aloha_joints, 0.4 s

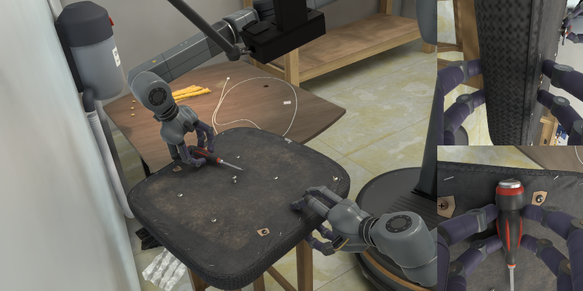R joints 74 38 -78 25 -101 102 -18, 664 -477 227, -39 3 -92, -92 -9 39, 28, tips 22 -22 175, 22 25 175, -22 22 175, -22 -19 175. L joints 38 15 -51 49 -69 67 -101, 648 -111 167, -11 -90 -42, -4 -42 91, 63, tips 22 46 175, 22 -37 175, -22 -36 175, -22 46 175. Torso joints 526. Camera 1243 319 873, -53 -65 -54, -71 69 -14
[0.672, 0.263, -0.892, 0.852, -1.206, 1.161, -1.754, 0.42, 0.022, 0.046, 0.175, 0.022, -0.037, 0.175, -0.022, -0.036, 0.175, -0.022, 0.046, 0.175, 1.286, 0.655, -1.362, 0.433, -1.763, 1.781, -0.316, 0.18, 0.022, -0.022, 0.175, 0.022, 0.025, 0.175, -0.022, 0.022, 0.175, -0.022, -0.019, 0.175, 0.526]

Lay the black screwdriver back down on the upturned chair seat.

[0.681, 0.266, -0.903, 0.855, -1.222, 1.159, -1.746, 0.32, 0.022, 0.015, 0.167, 0.022, 0.005, 0.159, -0.022, 0.007, 0.156, -0.022, -0.003, 0.160, 1.285, 0.652, -1.361, 0.427, -1.763, 1.779, -0.320, 0.22, 0.023, -0.026, 0.176, 0.022, 0.027, 0.175, -0.022, 0.025, 0.175, -0.022, -0.022, 0.175, 0.526]
